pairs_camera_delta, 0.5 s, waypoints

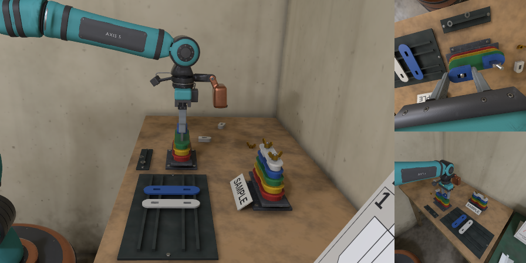R -46 -18 1048, -3 94 33, -4 -33 94, 51. Camera 465, 3 -94 -33

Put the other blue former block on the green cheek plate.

position x=-1 y=+33 z=+12 grip=-10
